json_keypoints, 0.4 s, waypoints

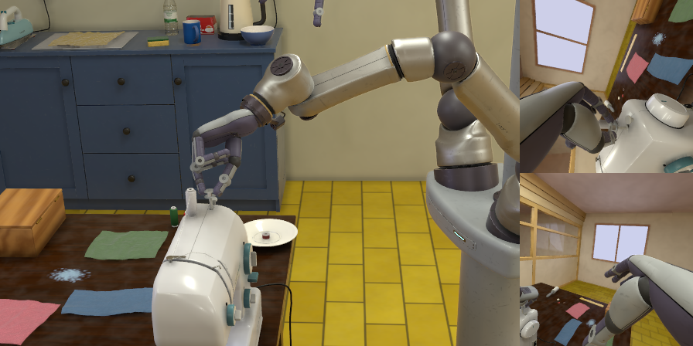R 476 -100 545, 52 48 -71, 85 -20 50, 106, tips 16 -12 136, 28 115 137, 6 116 138, -18 116 134. L 729 299 309, 28 55 -79, -94 33 -10, 0, tips 16 -36 137, 24 -66 138, 6 -32 79, -11 -28 71. Camera 878 1680 890, -16 -91 -37, -98 19 -4
{"right": {"points": [413.2, -157.4, 630.1, 423.0, -88.0, 514.3, 529.2, -112.6, 576.5], "thumb": [16.4, -12.1, 135.7], "index": [28.4, 114.7, 137.3], "middle": [5.5, 115.8, 137.9], "ring": [-17.6, 115.8, 133.9]}, "left": {"points": [695.1, 232.5, 403.4, 719.2, 301.8, 308.0, 737.9, 295.2, 310.0], "thumb": [16.1, -36.0, 136.6], "index": [23.7, -65.7, 138.0], "middle": [5.5, -31.6, 79.2], "ring": [-11.0, -27.5, 70.7]}}

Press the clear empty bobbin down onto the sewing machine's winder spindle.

{"left": {"points": [686.0, 238.9, 403.1, 717.5, 304.5, 307.1, 736.5, 297.8, 311.0], "thumb": [18.2, -45.0, 133.8], "index": [22.7, -56.3, 134.8], "middle": [5.5, -31.6, 78.9], "ring": [-10.9, -27.2, 71.3]}}
